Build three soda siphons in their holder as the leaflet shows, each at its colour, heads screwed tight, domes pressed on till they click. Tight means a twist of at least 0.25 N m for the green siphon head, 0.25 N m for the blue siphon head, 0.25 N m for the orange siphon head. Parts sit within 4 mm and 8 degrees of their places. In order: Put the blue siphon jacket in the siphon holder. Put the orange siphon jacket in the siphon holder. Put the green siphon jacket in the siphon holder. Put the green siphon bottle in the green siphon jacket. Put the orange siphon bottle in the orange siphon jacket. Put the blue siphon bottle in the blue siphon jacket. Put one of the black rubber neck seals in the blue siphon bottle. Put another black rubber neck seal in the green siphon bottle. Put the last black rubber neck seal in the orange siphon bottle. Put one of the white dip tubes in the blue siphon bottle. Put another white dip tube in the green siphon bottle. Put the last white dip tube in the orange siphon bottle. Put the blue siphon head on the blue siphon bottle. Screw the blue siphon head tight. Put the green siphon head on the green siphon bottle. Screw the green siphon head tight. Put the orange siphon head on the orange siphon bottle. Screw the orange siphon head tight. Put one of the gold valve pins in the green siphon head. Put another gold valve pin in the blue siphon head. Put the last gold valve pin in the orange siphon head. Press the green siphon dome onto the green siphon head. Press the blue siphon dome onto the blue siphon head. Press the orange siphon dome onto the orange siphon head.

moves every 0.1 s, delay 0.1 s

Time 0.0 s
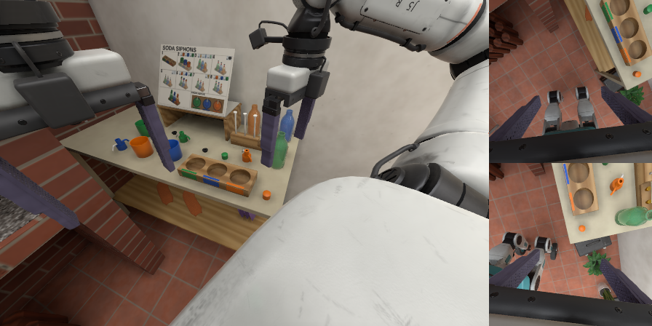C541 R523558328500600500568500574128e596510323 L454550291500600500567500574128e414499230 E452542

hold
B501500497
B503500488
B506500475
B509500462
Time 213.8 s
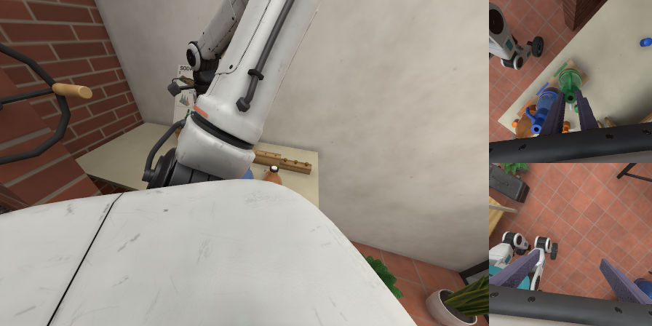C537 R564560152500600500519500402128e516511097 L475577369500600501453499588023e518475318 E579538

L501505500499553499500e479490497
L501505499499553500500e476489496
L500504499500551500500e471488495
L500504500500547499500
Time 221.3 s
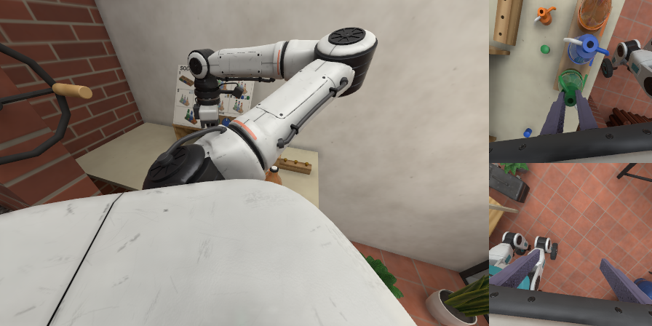C537 R564560152500600500519500402128e516511097 L475581369499600500493500400021e540507331 E579538

L500505499500549500500e493480493
L500505499500548500500e491479493
L500505499499547500500
L501505499499542500500
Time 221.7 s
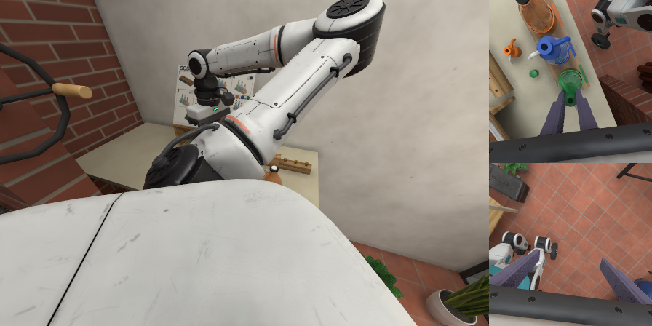C537 R564560152500600500519500402128e516511097 L475581369499600501428500430021e536498328 E579538

L501505499499535500500
L501506499500527500500
L503508499500521500500
L504510498499518500500
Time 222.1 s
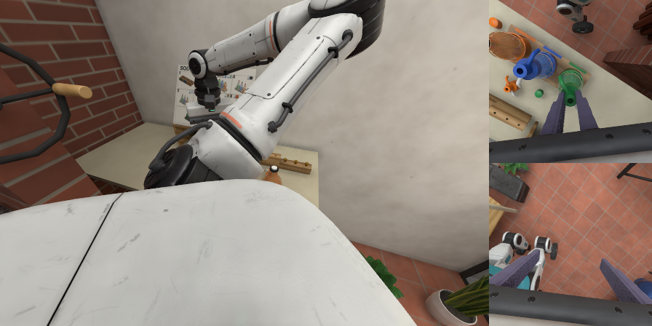C537 R564560152500600500519500402128e516511097 L475581369500600501404500471021e534493326 E579538

L504512498499517500500
L505513497499517499500
L505514497499517499500
L505514497498517499500
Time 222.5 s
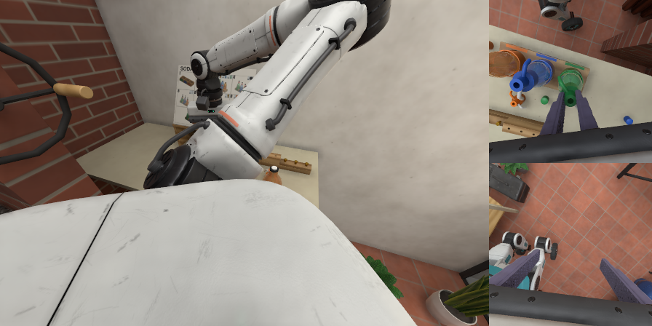C537 R564560152500600500519500402128e516512098 L476582369499600502400499495022e534491325 E579538

L504514497498518499500
L504514497498518499500
L504514497498517499500
L504514498498517499500
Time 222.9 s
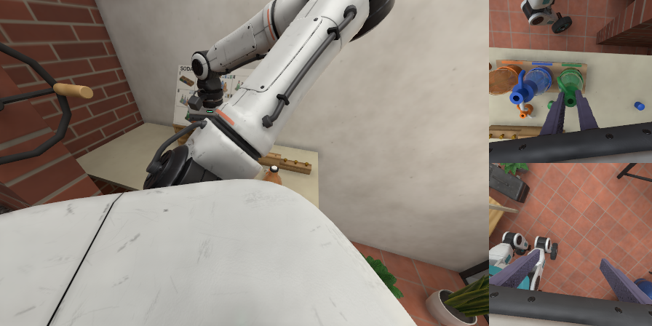C537 R564560152500600500519500402128e516512098 L476581369499600502402498520022e532488323 E579538

L503514498498517498500
L503514497498517498500
L504514497498517499500
L504514497498515499500
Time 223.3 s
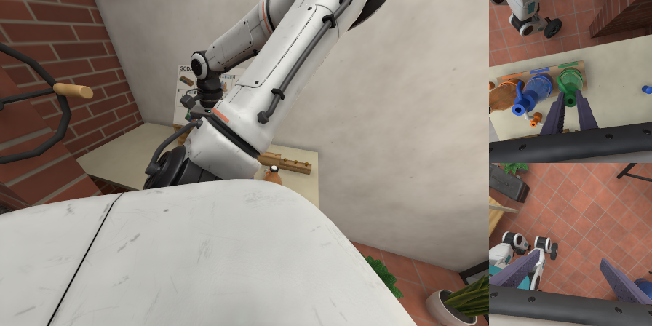C537 R564560152500600500519500402128e516511098 L476581369499600502408498540022e530486323 E579538

L503514498498511499500
L503514498498507499500
hold
hold
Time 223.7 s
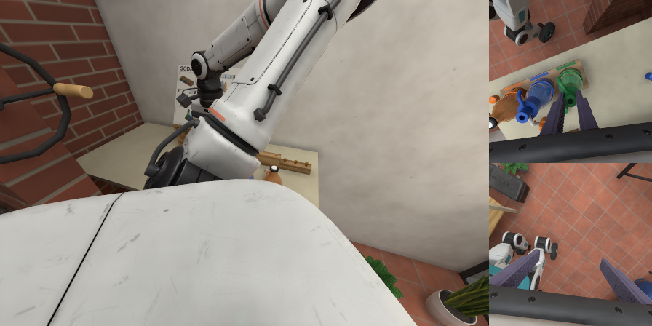C537 R564560152500600500519500402128e516511098 L477581369499600502415498553022e528484322 E579538

L502511497498504499500
L500508497498506499500
L498505497499508499500
L497502498499509499500
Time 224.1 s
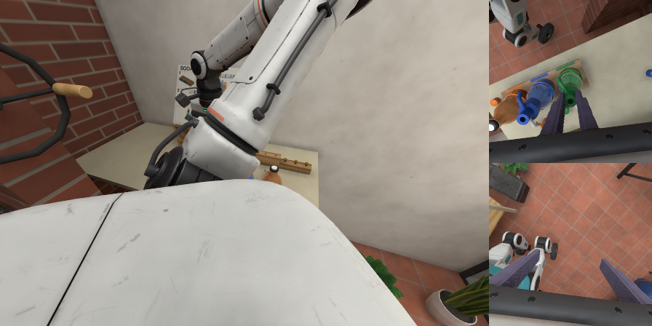C537 R564560152500600500519500402128e516511097 L476581369500600502418499558022e526482321 E579538

L497500499498509500500
L498499500499508501500
L499499500500507500500
L500500500500506500500
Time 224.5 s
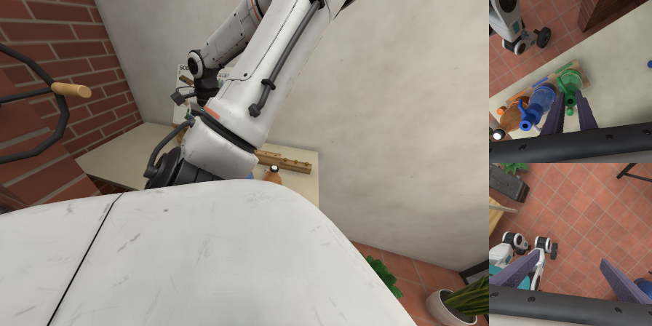C537 R564560152500600500519500402128e516511097 L475581368500600500426500568022e524481321 E579538

L500501500
hold
hold
L500500500500500500514
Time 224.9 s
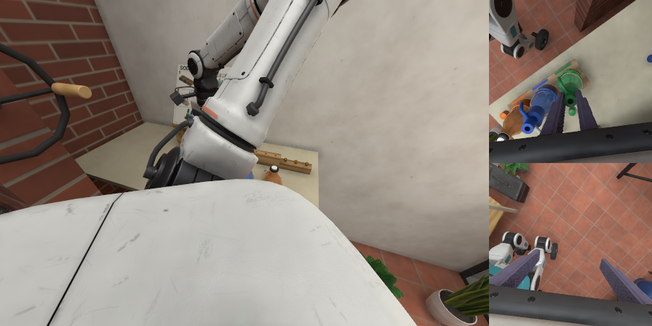C537 R564560152500600500519500402128e516511097 L475581368500600500429500571022e524481322 E579538

L500500500500500500512
hold
hold
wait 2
L500495500
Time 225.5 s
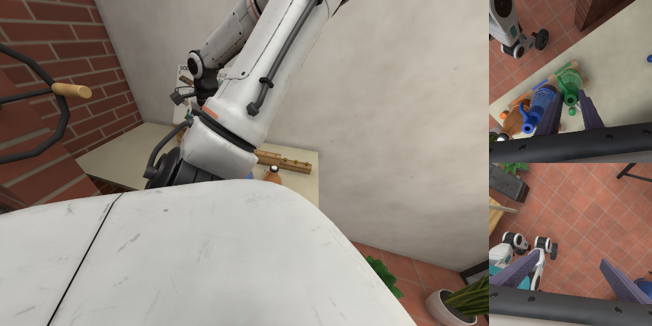C537 R564560152500600500519500402128e516511097 L475581368500600500429500571034e524481321 E579538

L500485500
L502475500500499500500
L505470502499496501500
L514477505499492501510
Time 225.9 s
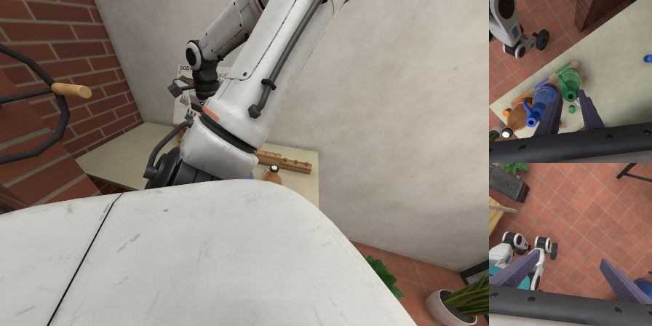C537 R564560152500600500519500402128e516511097 L476573368500600500428500570034e526480317 E579538

L527491511499489501500
L540503516498487501500
L549510520497484501500
L553513521497481501500
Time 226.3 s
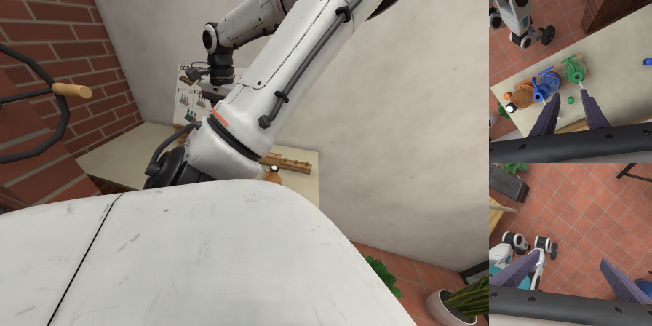C537 R564560152500600500519500402128e516511097 L490570374498600498417500556044e536488317 E579538

L555514521497479501500
L555516521497478501500
L553519521497477500500
L547525518497476500500
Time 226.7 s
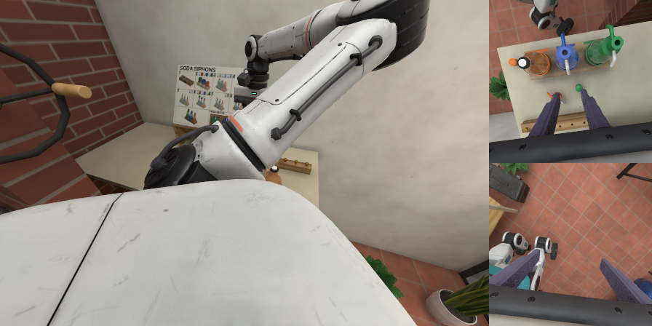C537 R564560152500600500519500402128e516511097 L514577383497600491403499526044e544502320 E579538

L537532514497477499500
L526538510497480499500
L516542507498483499500
L509544504499485499500
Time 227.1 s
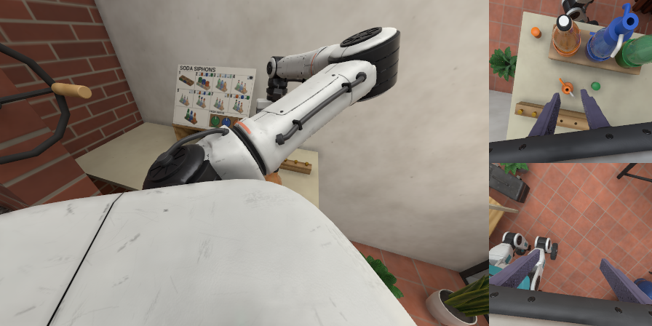C537 R564560152500600500519500402128e516511097 L527589388499599486400499497044e546511325 E579538

L504544501499487499500
L501538500499490499500
L500528500500494499500
L500516500500497499500
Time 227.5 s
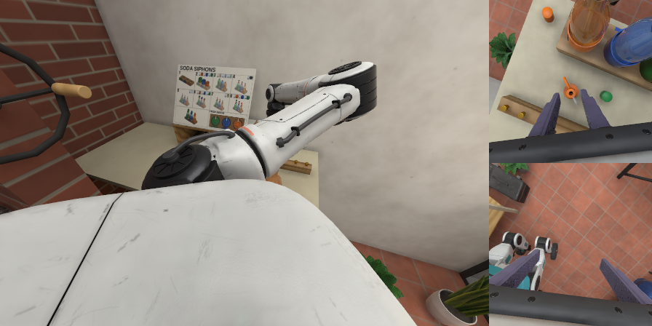C537 R564560152500600500519500402128e516511097 L530608389503599483403499477044e546521330 E579538

L500506500
hold
hold
L500507500
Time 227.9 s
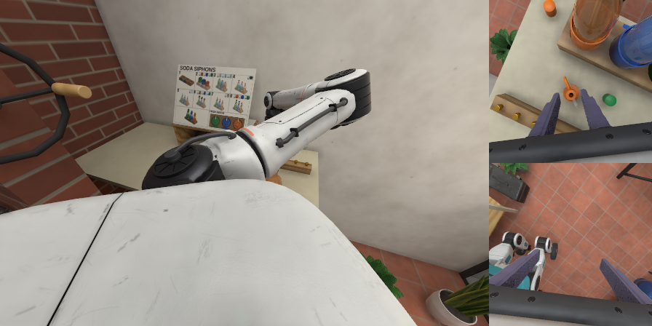C537 R564560152500600500519500402128e516511097 L530612389504598483403500475044e546523331 E579538

L499515500
L499519500
L500519500
L500517500
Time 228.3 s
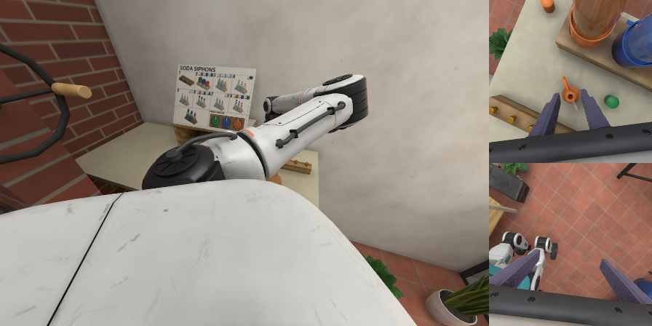C537 R564560152500600500519500402128e516511097 L530618389504598483403500475044e546527332 E579538

L500513500
L500507500
hold
L500500500
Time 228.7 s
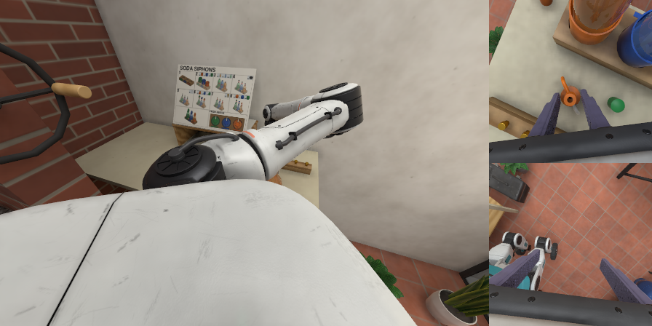C537 R564560152500600500519500402128e516511097 L530623389504599483403500475044e546529333 E579538

L500500500500500500467
hold
hold
hold
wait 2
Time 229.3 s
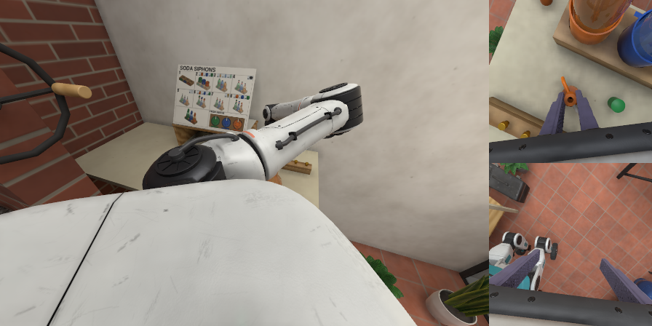C537 R564560152500600500519500402128e516511097 L530623389504599483403500475022e546529333 E579538

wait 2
L500490500500499500500
L500478500500497500500
L500464500500494500500
L500454499500490500500
